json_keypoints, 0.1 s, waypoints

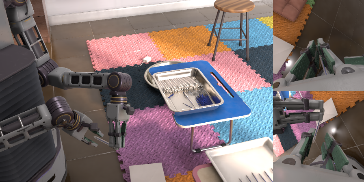R 500 116 457, 5 53 -84, -9 -84 -54, 29. L 571 165 420, 24 -53 -81, -9 -85 53, 9. Camera 1121 -551 1252, -45 70 -56, 86 52 -3
{"right": {"points": [493.3, 51.6, 558.5, 502.1, 136.0, 470.2, 497.6, 95.0, 444.1]}, "left": {"points": [541.8, 228.3, 517.7, 569.7, 152.6, 427.7, 572.2, 176.8, 412.6]}}

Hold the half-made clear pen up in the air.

{"right": {"points": [492.5, 56.9, 555.3, 502.3, 141.1, 466.9, 497.5, 100.1, 440.8]}, "left": {"points": [547.9, 217.4, 518.0, 569.8, 144.1, 424.9, 571.6, 161.3, 414.0]}}
